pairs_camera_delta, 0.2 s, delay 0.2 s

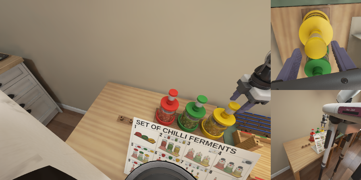R 437 61 504, 0 68 73, -13 72 -68, 57. Base. Camera 671, 0 -69 -73

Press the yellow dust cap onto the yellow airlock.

position x=-27 y=-22 z=-53 rotation rx=-0.2 ry=+0.0 rz=+0.0 | base forward=+0 left=+0 turn_left=+0.0
